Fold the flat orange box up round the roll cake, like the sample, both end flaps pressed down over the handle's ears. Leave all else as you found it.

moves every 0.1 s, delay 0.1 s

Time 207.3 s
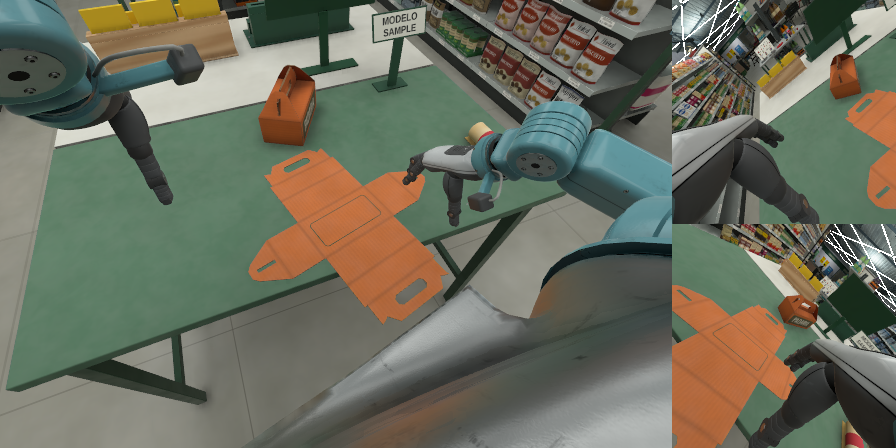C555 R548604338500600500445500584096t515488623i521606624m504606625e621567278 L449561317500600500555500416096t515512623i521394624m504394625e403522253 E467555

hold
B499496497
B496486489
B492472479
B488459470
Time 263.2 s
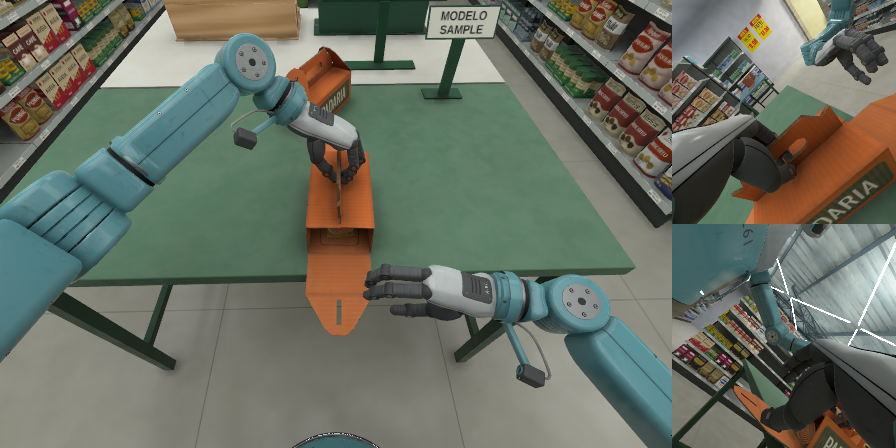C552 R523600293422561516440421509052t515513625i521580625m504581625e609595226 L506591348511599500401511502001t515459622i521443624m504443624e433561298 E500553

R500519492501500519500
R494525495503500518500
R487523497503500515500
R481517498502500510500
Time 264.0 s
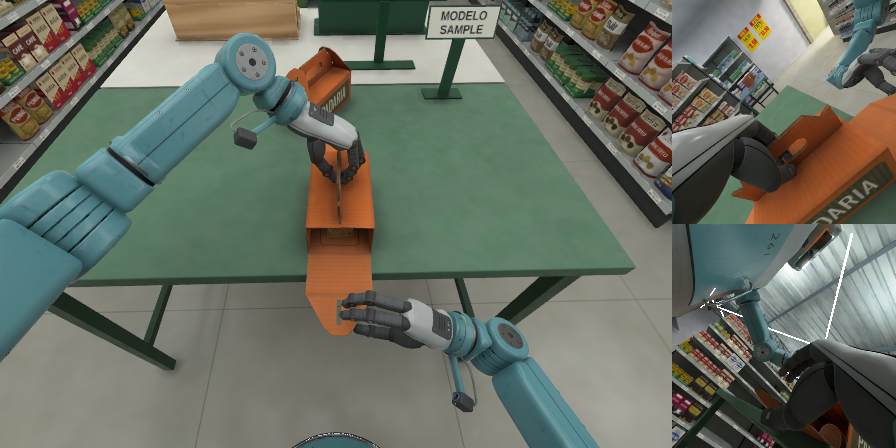C552 R510609290407530518470405506052t515513625i521580625m504581625e585606217 L506591348511599500401511502001t516459622i521443624m504443624e433561298 E500553

R485500500
hold
hold
hold
R500492500 Lt500497499m500502499
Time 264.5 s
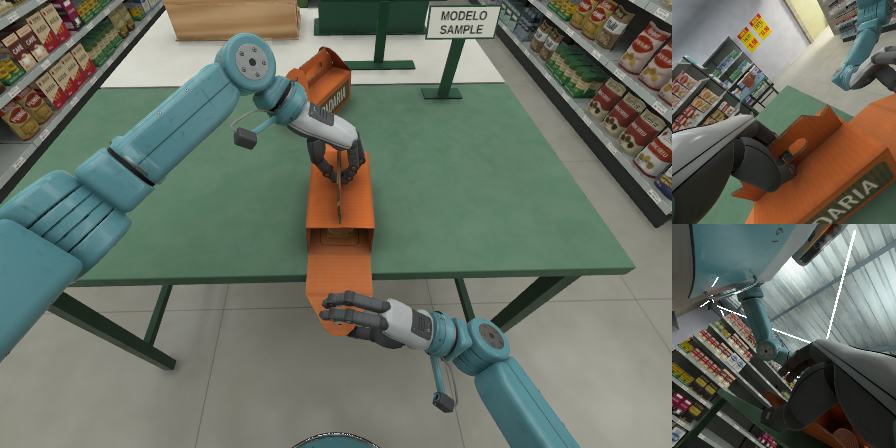C552 R505609290407531518470405506052t515513625i521580625m504581625e581607218 L506591348511599500401511502001t516459622i521443624m504443624e433561298 E500553

R499483500e507498502
R499474502 L500503500
R500467504
R500461510
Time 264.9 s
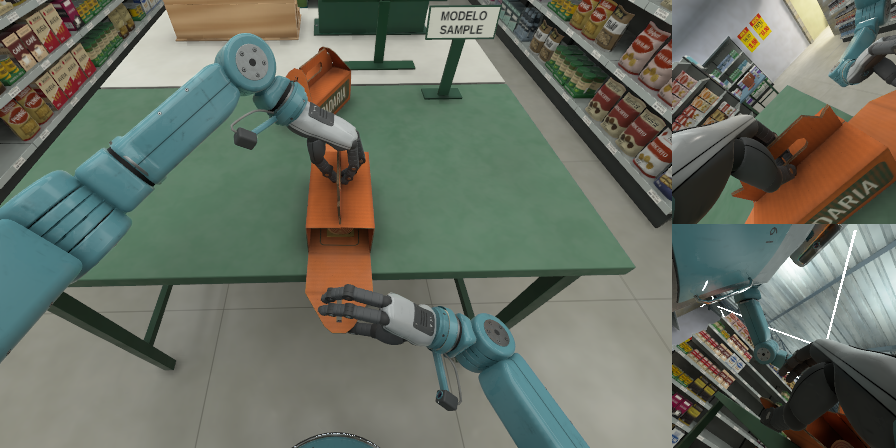C552 R505603290407531518470405506052t515513625i521580625m504581625e584606219 L506591348511599500401511502001t515459622i521443624m504443624e433561298 E500553

R500459516
R500461522500500499500
R500464526500500498500
R499467530499500497500e512493543
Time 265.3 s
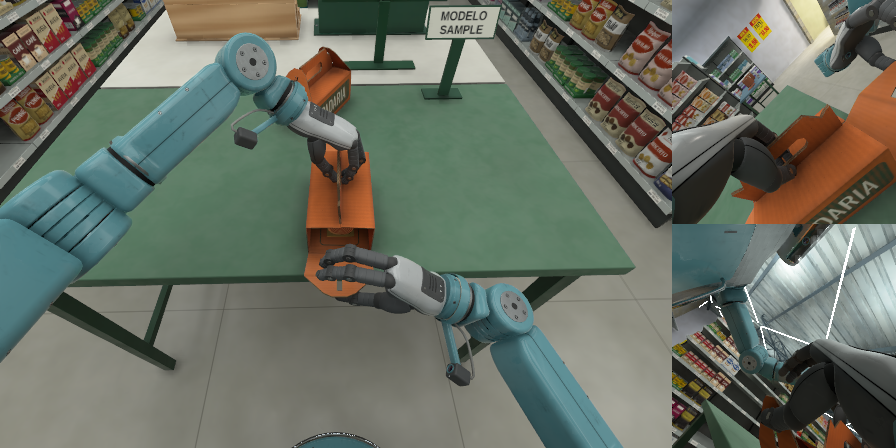C552 R505587296407532518469405506053t515513625i521580625m504581625e587606227 L506591348511599500401511502001t515459622i521443624m504443624e433561298 E500553

R499470533499500496500t500500499e511490546
R499476535499500495500
R499482534499500496500
R500488528500501497500
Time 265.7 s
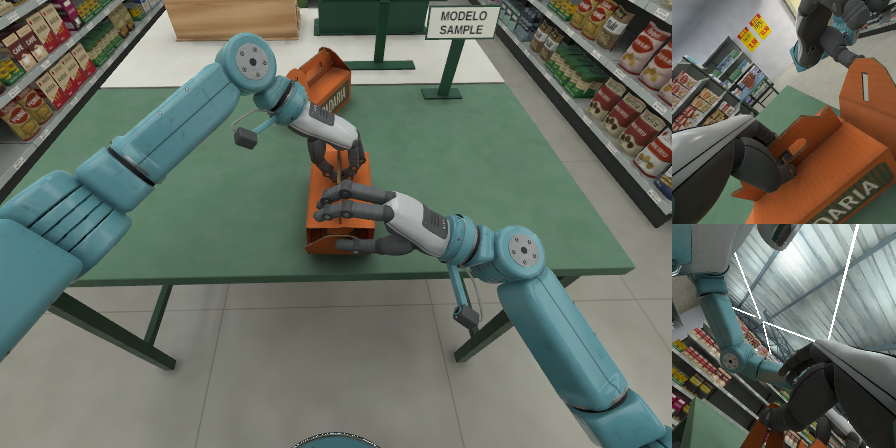C552 R504574310409538517463407507053t515513624i521580625m504581625e591602245 L506591348511599500401511502001t515459622i521443624m504443624e433561298 E500553

R500494520500501498500t500501500
R500498511
hold
hold
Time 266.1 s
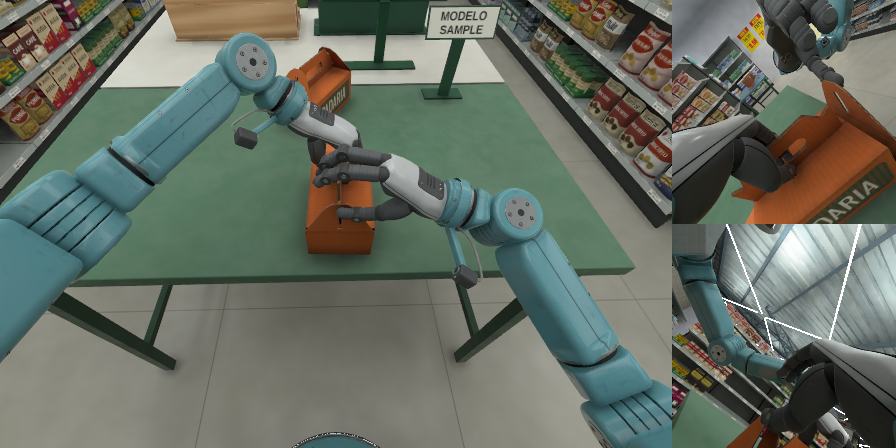C552 R504571318410541517460409508052t515513624i521580625m504581625e591599254 L506591348511599500401511502001t515459622i521443624m504443624e433561298 E500553

hold
R500500501t500500501
R500500504
R500500506 Lt499496499m501502499
R500500506
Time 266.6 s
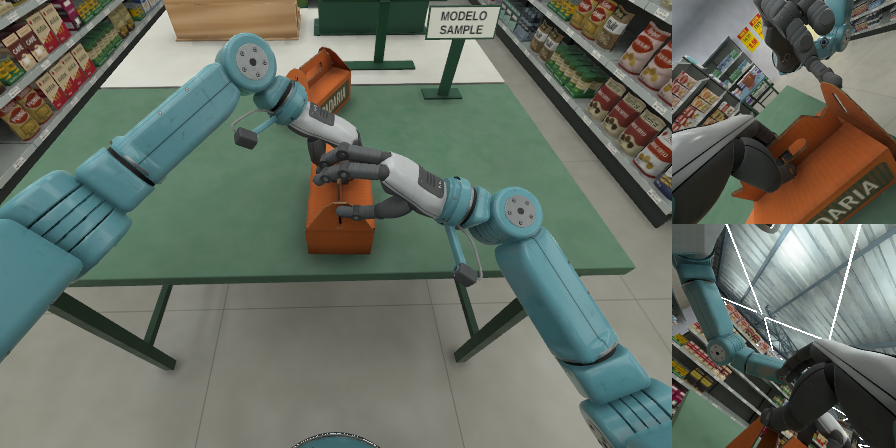C552 R504571319410541518460409508052t515513625i521580625m504581625e591599255 L506591348511599500401511502001t515459622i521443624m504443624e433561298 E500553

R500500506
R500500507
R500501507
R500501506
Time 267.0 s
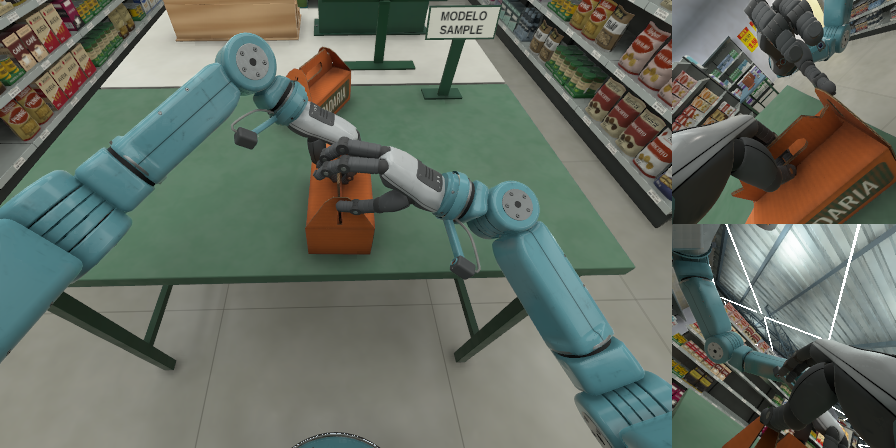C552 R504571322410541518460409508052t516513625i521580625m504581625e590599257 L506591348511599500401511502001t515459622i521443624m505443624e433561298 E500553

R500501506
R500501507t499500499
R500502507
R500502507
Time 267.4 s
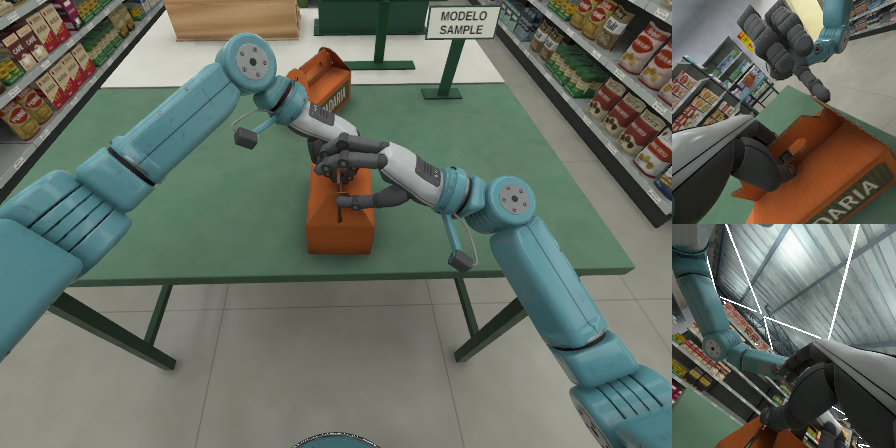C552 R504571324410541517460409508052t516513625i521580625m504581625e589599258 L506591348511599500401511502001t515459622i521443624m505443624e433561298 E500553

R500502506
R500502506t498500500
hold
R500501503t496499500
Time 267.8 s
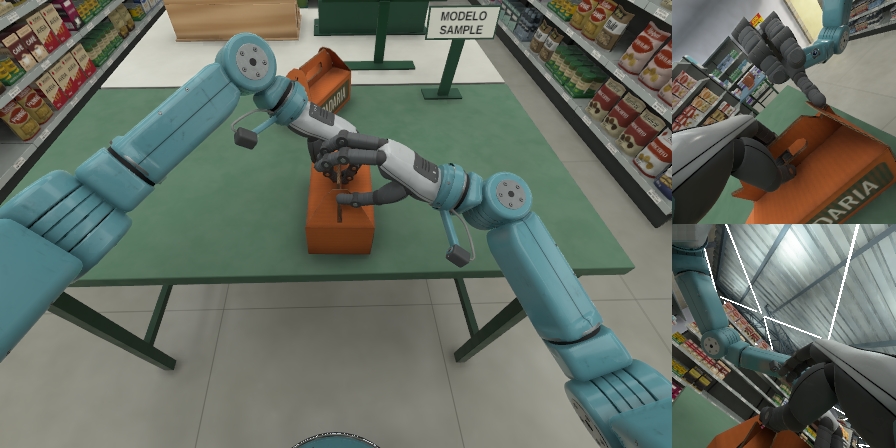C552 R504572326410541517460409508052t517514624i521580625m504581625e587598260 L506591348511599500401511502001t515459622i521443624m505443624e433561298 E500553

hold
Rt495499500
hold
R504499498t494499500 Lt500490496i500507498m500505498
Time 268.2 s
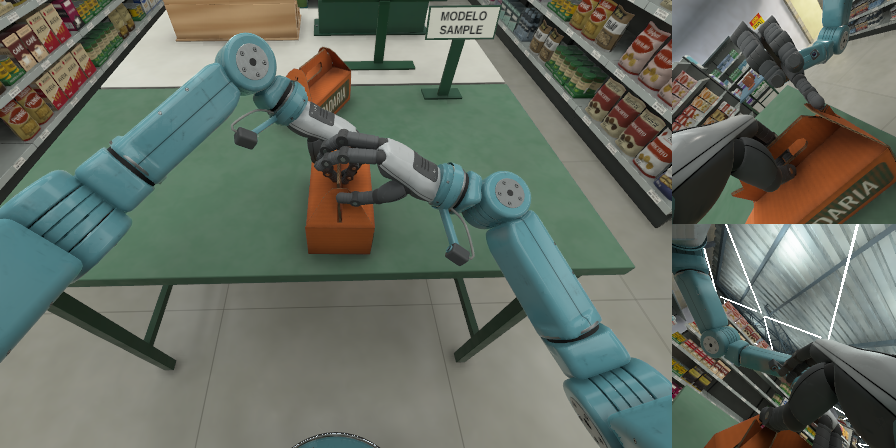C552 R504572327410541517460409508052t517514624i521580625m504581625e587598260 L506591348511599500401511502001t515459622i521443624m505443624e433561298 E500553

R511496490500500498500 Lt501481491i500513495m500508497
R520494486499501497500 Lt502477489i499516494m500509496
R528496490499503496500t501500500e529493487 Lm500509496
R536501498499505495500t503500500
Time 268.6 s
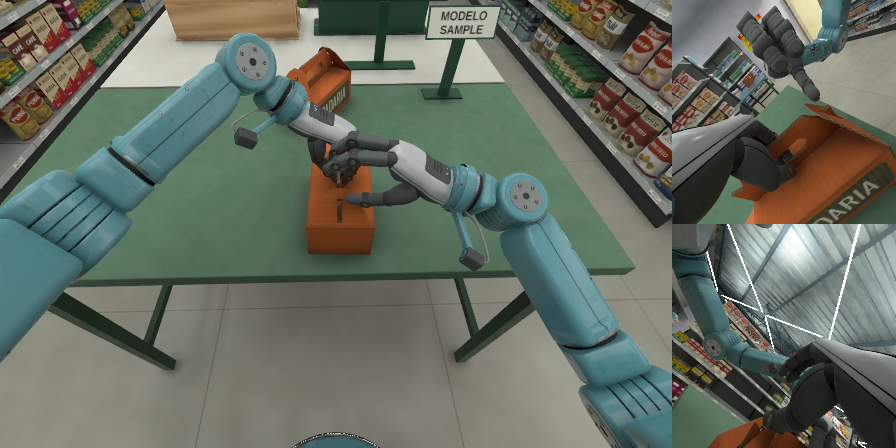C552 R509571323411543518458410509053t512513624i521580625m504581625e592598257 L506591348511599500401511502000t515458622i521444624m504444623e433561298 E500553

R544506507499508494500 Lt503476489m501509496
R546510515498510495500t502500500 L499500500t503476488i500515493m501509496
R544512521498512495500 L499492499
R537515524499514496500 L500487498500503501500
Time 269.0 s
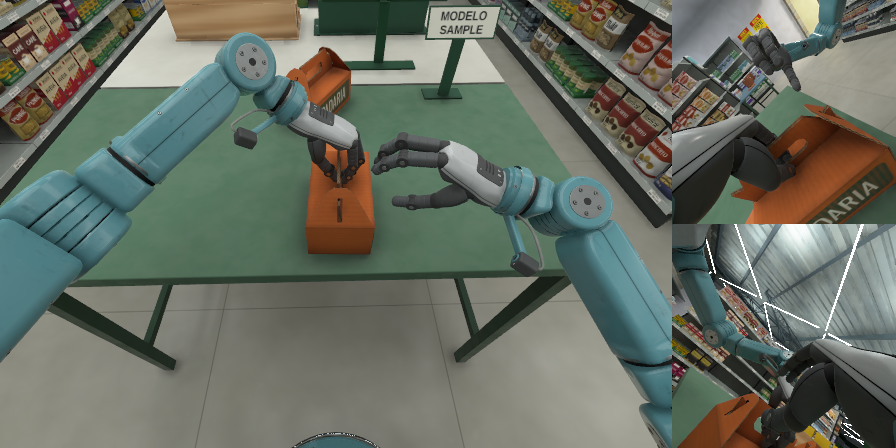C552 R526573325417550526453413516053t514513624i521580625m504581625e604594251 L506591348511599500401511502000t515457622i520445625m505444624e433561298 E500553

R528516526499517497500 L500488497501508500500
R522519529499519499500e501502492 L500493496502513499500
R519520531500519499500 L500495495503516499500
R517520531500519499500 L500495494503518499500
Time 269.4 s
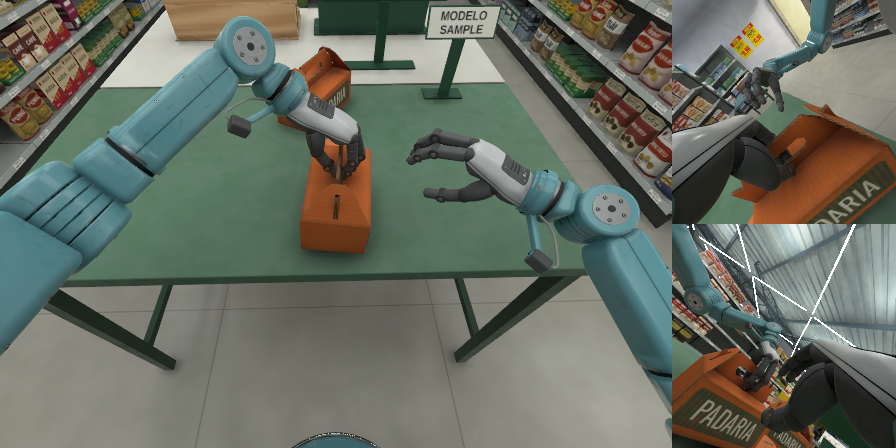C552 R540579337428554543454416528053t515513624i521580625m504581625e607593247 L506587346511599500401511512000t515457622i520445625m505444624e434559299 E500553

R515519532500519500500 L500495493503519499500
R512520534500518500500 L500496492503519499500
R509521538500514499500 L500496493504518499500
R506522541500509499500 L500496494503516499500
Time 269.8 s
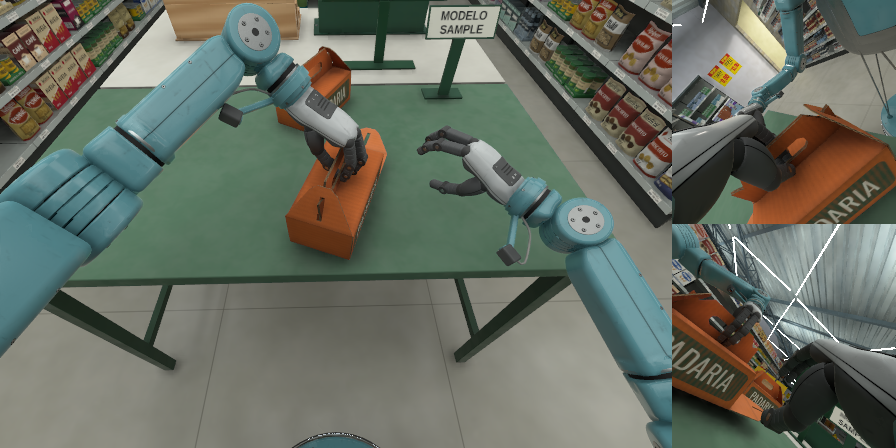C552 R547588351442554561463416539053t515513624i521580625m504581625e602596247 L506585344513599502408511539000t515457622i520445625m505444624e438556300 E500553

R502522544 L500497496502512500500
R499519541500502500500 L500498497501508500500
R498515532
R498509520
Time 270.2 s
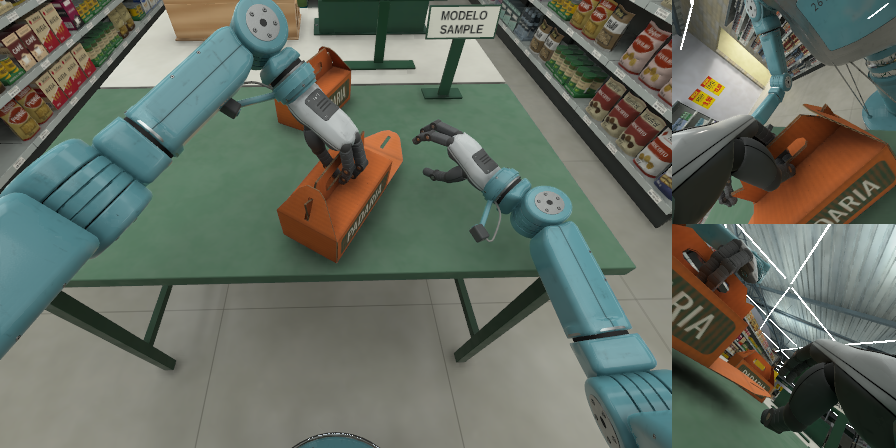C552 R548597369447554565466416542053t515513624i521580625m504581625e590597259 L506584341514599503417510555000t515457622i520445625m505444624e441554301 E500553

R499504509
Lm500510494
hold
hold
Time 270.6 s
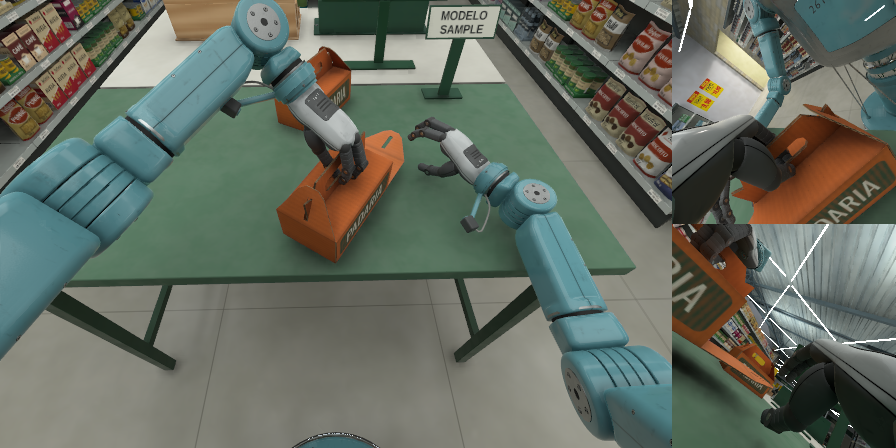C552 R548599375447554566466416542053t515513624i521580625m504581625e586596264 L506584341514599503418511556000t515457622i520444625m505444624e441554301 E500553

hold
hold
L500500500
L500501500
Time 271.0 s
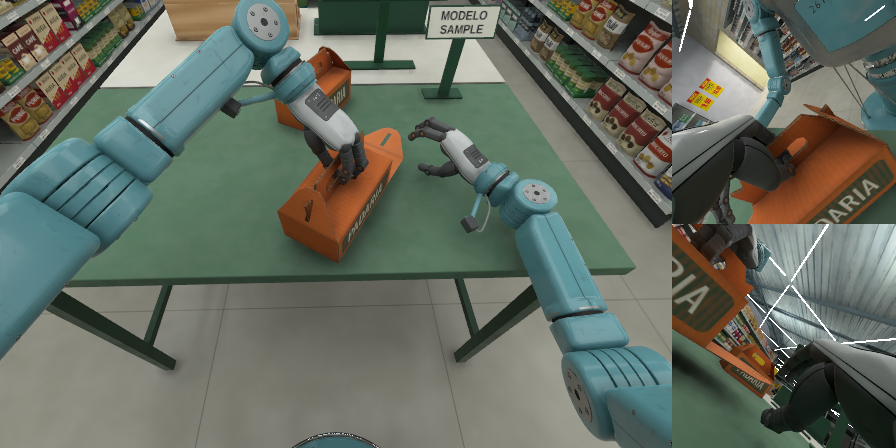C552 R548599375448554566466416542053t515513624i521580625m504581625e587596264 L506584341514599503418511556000t515457622i520444625m504445623e441554301 E500553

hold
hold
hold
R491500505500499500500
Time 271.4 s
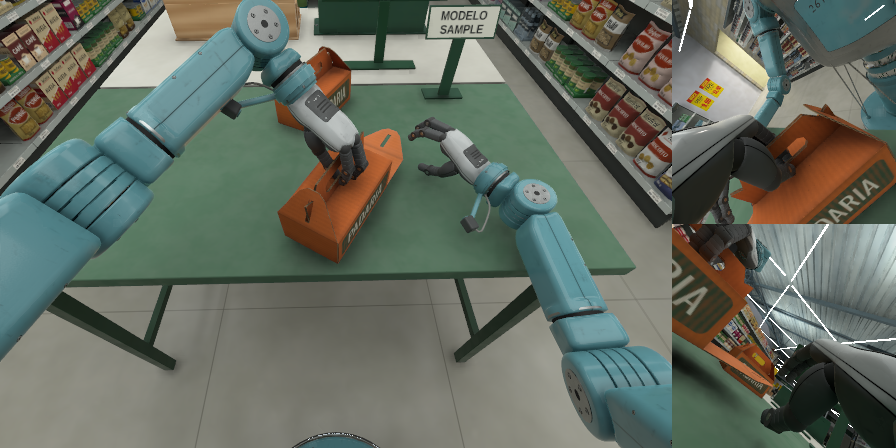C552 R548599375448554566466416542053t515513624i521580625m504581625e587596264 L506584341514599503418511556000t515457622i520444625m504445623e441554301 E500553

R482500511500498500500
R475500516500497500500 L499499500
R474500517500497500500
R474500517500497500500
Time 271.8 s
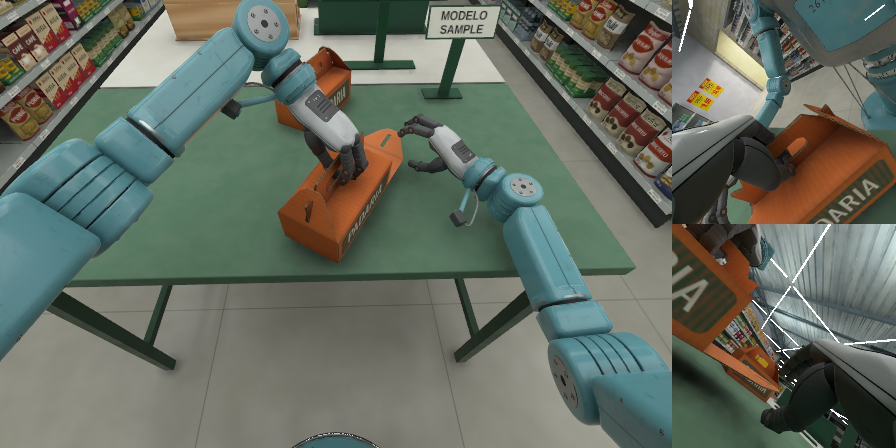C552 R542599379446554564465416542053t515513624i521580625m504581625e582594269 L506584341514599503418510556000t515457622i520444625m504445623e441554301 E500553

R474500516 L500500500
R477500515500498500500 L500505500499500501500
R481500512500498499500 L500510500497500502500
R489500507 L501513500496500503500
